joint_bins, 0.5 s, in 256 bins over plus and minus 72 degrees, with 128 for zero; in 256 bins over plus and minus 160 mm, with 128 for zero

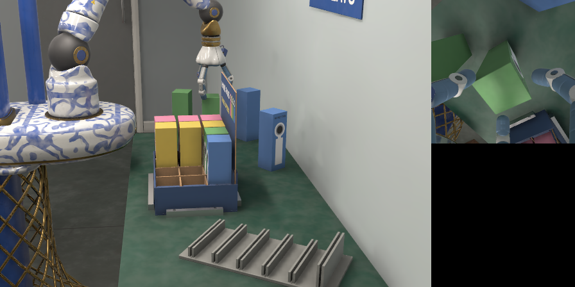R joints -39 28 -24 107 15 49 75, 474 153 183, 0 0 -100, 39 -92 0, 74, tips 0 -44 147, 40 23 147, -39 22 147. Torso joints 580. Base. Camera 195 -1552 569, 16 94 -31, 99 -17 0

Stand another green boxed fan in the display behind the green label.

128 130 129 129 129 126 127 82 128 132 128 123 126 127 131 126 127 128 128 128 128
